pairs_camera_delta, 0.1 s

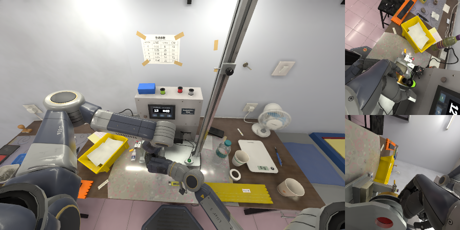R -101 199 574, -37 -35 86, -93 15 -34, 0, tips 21 44 80, 18 43 123, 6 43 75, -10 40 66, -22 38 59. L -98 109 579, 4 -15 99, 60 -78 -14, 31, tips 15 -15 124, 14 -79 125, 7 -44 75, -10 -40 66, -21 -39 60. Base. Head 3 46. Camera 1501, 0 -70 -72

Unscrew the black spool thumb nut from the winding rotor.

R: position x=+4 y=-8 z=+12 rotation rx=+0.5 ry=+1.0 rz=+0.6 thumb thumb_x=+0 thumb_y=+0 thumb_z=-1 index index_x=+0 index_y=-5 index_z=-2 middle middle_x=+0 middle_y=+0 middle_z=+0 ring ring_x=+0 ring_y=+0 ring_z=+1 little little_x=+0 little_y=+0 little_z=+0 | L: position x=+0 y=+0 z=+2 rotation rx=+0.0 ry=+0.4 rz=-1.8 grip=+9 thumb thumb_x=+0 thumb_y=+6 thumb_z=+0 index index_x=+0 index_y=-6 index_z=+0 middle middle_x=-1 middle_y=+1 middle_z=-1 ring ring_x=+1 ring_y=+0 ring_z=+0 little little_x=+0 little_y=+0 little_z=-1 | base forward=+0 left=+0 turn_left=+0.0 | head pan=+0.1 tilt=+0.0
